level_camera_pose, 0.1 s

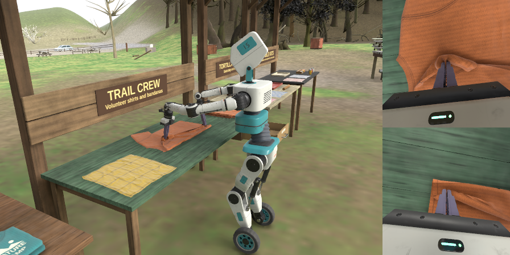R 103 819 2588, 21 97 -13, -51 0 -86, 3. L -220 812 2249, -16 98 10, 52 0 85, 4. Base. Camera 1654, -1 31 95, 100 2 0
R526705897521597487449500414003 L445703812484598510552500585004 B500500500

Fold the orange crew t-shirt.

R528703896522597487449500414001 L449697810486599508552500585000
